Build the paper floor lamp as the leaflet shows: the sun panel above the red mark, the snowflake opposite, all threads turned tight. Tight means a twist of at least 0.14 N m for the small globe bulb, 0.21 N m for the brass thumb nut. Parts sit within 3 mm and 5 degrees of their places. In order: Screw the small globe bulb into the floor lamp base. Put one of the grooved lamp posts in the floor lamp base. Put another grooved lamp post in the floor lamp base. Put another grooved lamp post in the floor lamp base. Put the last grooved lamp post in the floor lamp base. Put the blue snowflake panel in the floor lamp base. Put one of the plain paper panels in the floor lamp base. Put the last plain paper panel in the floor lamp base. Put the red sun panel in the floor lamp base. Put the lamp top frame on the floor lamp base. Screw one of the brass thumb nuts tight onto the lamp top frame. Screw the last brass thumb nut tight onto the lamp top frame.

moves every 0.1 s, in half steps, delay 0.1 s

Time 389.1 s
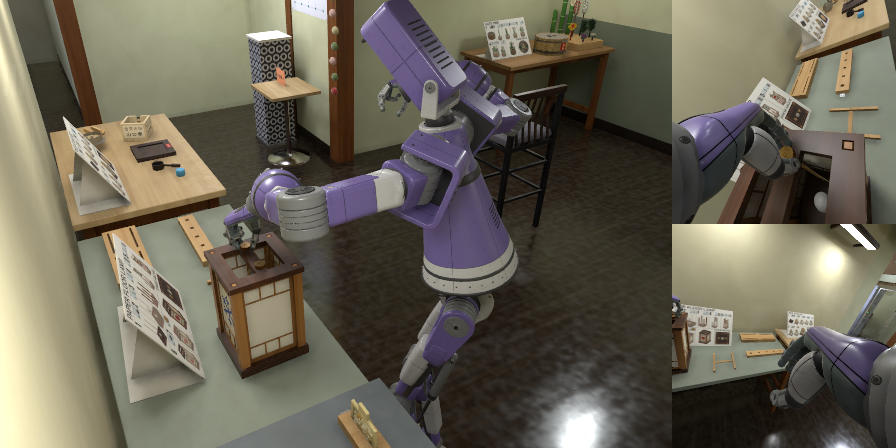C530 R543649695469591472406474521038t515520624i523573626m506573625r490540566e637649673 L437694561500600500594500467022t522472624i524435626m506435625r490457556e482627482

L499502498500426500500t497504500i500495500m500496500r500501504
L500500500500408500500t493500500i500504500m500503500r500502510e454486574
L499500503498418501500t494499500i500506500r500502510
L501500502498438501500t496499500
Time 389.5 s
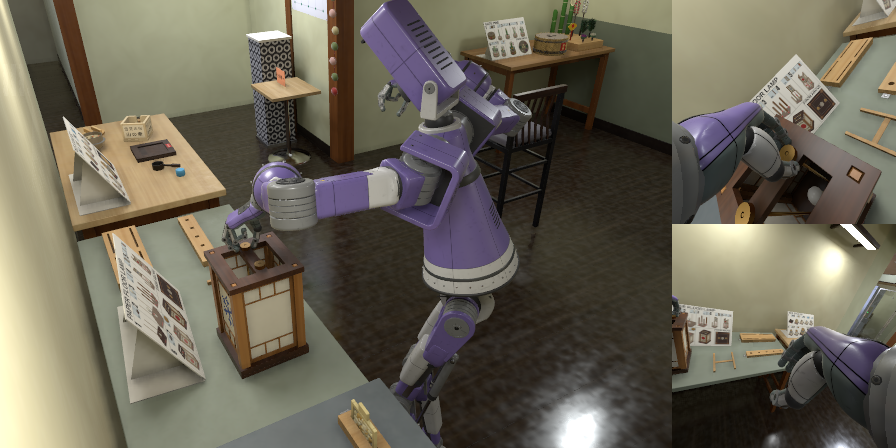C530 R543649695469591472406474521038t515520624i523573626m506573625r490540566e637649673 L437694560501600501599499515028t518475625i524432626m506432625r490459560e476625492

L502502499497466499500i499505499m500505500
L502500499i499502499m501505500
L500500500500498500500
Lt501498500i500503500m501500500
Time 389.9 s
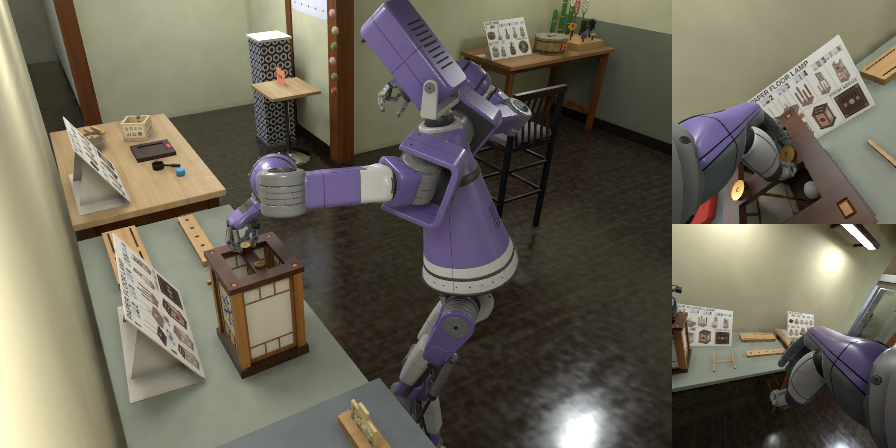C530 R543649695469591472406474521038t515520624i523573626m506573625r490540566e637649673 L437694560500600500590500543022t514475625i524437626m506438625r490460566e472624500

Lt501491498i499506498m499502498r500500499
Lt502486497i499508498m499505498r500500497
Lm499506497
Lt501487497i499509498m500506498r500500497
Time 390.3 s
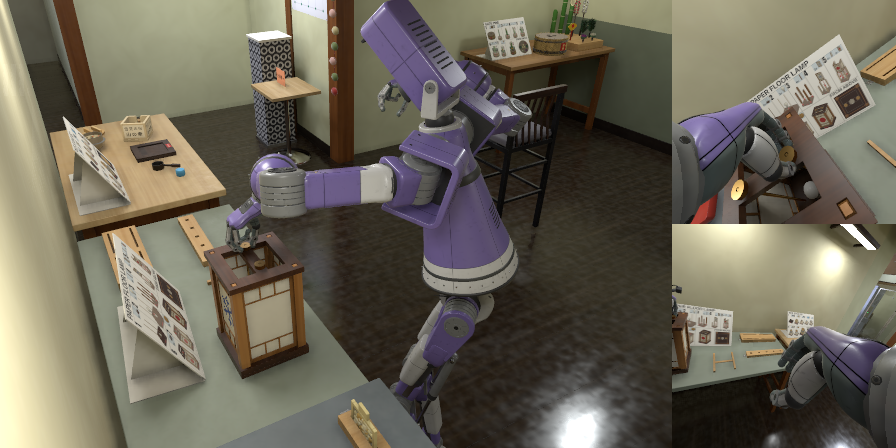C530 R543649695469591472406474521038t515520624i523573626m506573625r490540566e637649673 L437694560500600500590500543019t515473624i524438626m506439625r490460565e472624500

L501500502500502500500t501487497r500500497
L502500504500514500500t501486496i498509497
L503500505500526500500t502485496i498510497r500500497
L503500505500536500500t502484495i498511496m500507497r500500497
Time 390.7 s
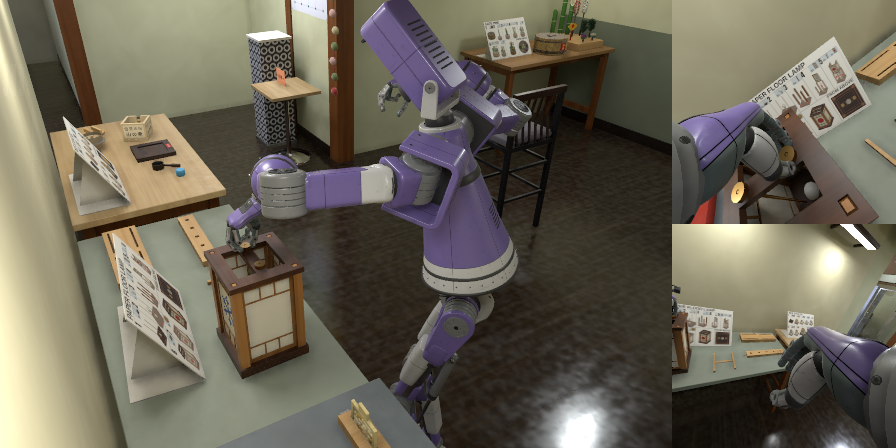C530 R543649695469591472406474521038t515520624i523573626m506573625r490540566e637649673 L437694560500600500593500538019t515472624i524437626m506439625r490459561e472624499

L502498504500542500500t501483495i498512496e517498467
L502498504500542500500i498513496r500499497
L503498505500540500500t498484495
L503498505502538499500t496484495
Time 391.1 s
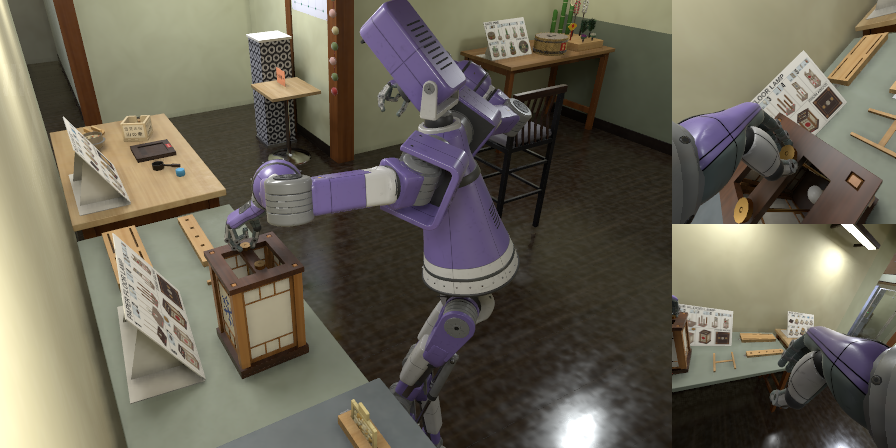C530 R543649695469591472406474521038t515520624i523573626m506573625r490540566e637649673 L437694560500600499599500510018t519471624i525437626m506440625r490459558e475625493

L501498506502536499500r500499499
L503498505502534499500t493485496
L503498505500532500500
L503498505500528500500
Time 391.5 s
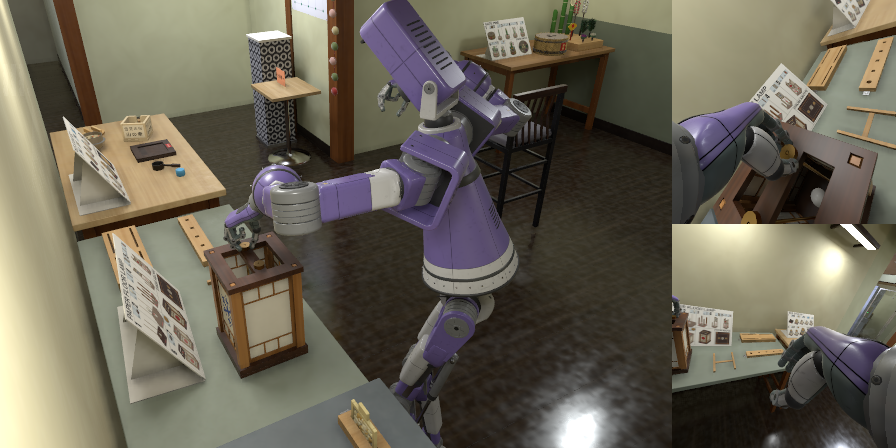C530 R543649694469591472406474521038t515520624i523573626m506573625r490540566e637649673 L437694560500600500599499487018t520471624i525436626m506441624r490458556e479626486

L503500505502526499500t491484495m500505498r500499499e513496485
L503500505503526501500
L505498506501522502500
L505498506500514500500t490484495m501504498
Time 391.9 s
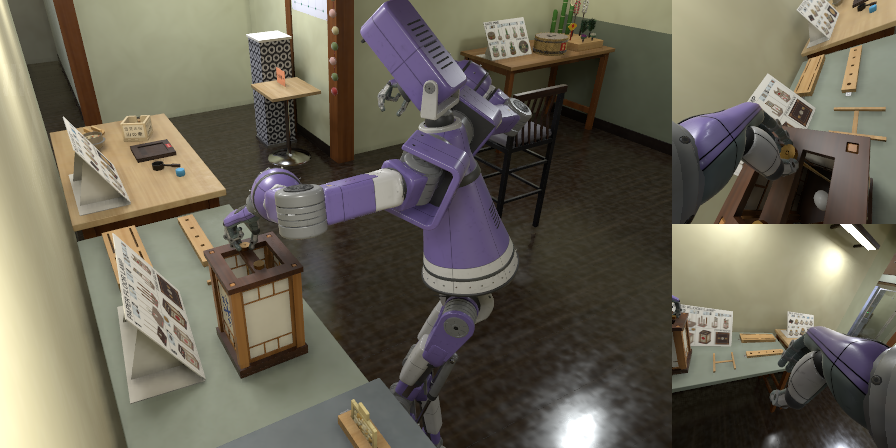C530 R543649694469591472406474521038t515520624i523573626m506573625r490540566e637649673 L436694560500600500595500469016t515470624i525436626m505442624r490457555e482626483

Lt496486495i497514495
Lt502488496i497515495
hold
Lt504487496
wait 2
Lt502493499i498507498m500501500
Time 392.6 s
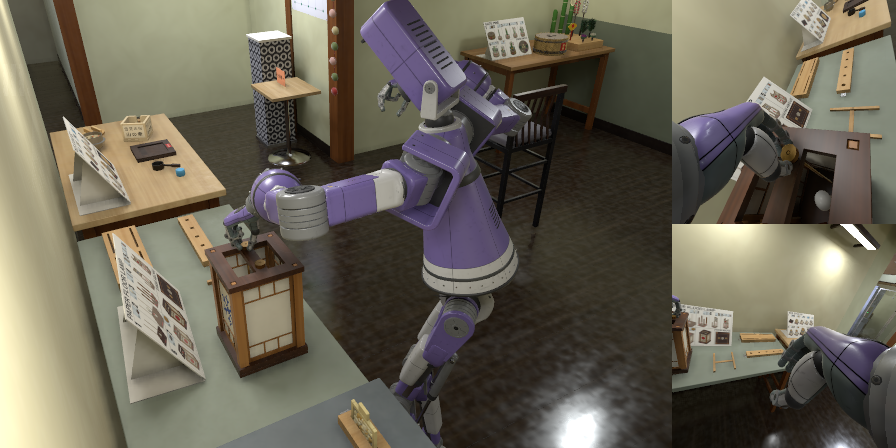C530 R543649694469591472406474521038t515520624i523573626m506573625r490540566e637649673 L437694560500600500594500466016t511470624i525436626m505443624r490457555e482626482

Lt499500500i500501500m499500500
Lt500501500i500499500m500499500
L503500505500498500500t500502500i500499500m500498500
L504500507500480500500t500502500i500498500m501497500
L505500511500458500500t500503500i500498500m501497500
L506500513502430499500t502505500i499494499m501490500r500502504e460488558
L504500512500412500500t505497501i499505499m501500501r500503511e451486576
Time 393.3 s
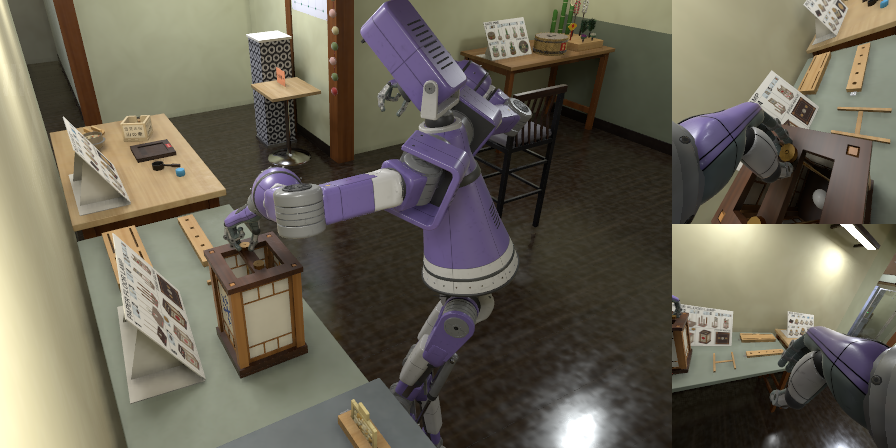C530 R543649694469591472406474521038t515520624i523573626m506573625r490540566e637649673 L437694561500600500599500488023t510473623i525432627m505438625r490457555e478625489

L502498508498420501500i499505499m501499501e457490575
L502498504498440501500i499502500m501499501e472494556
L503500501500466500500t501495500i499500499m500499499
Lt501497499i499505499m500505498
